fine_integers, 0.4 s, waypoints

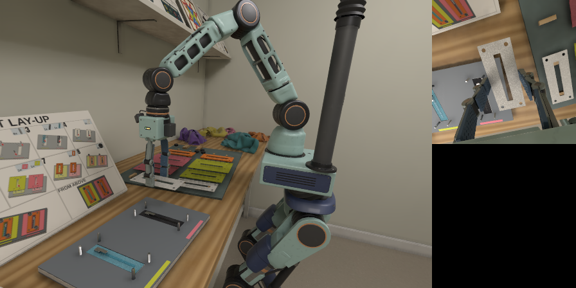R 393 309 95, 1 1 -100, -1 -100 -1, 63. Base. Camera 47 845 359, 29 -93 -24, -95 -31 6
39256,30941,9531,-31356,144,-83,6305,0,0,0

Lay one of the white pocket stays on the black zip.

33555,38609,8679,-31279,688,-36,5926,3,4,0
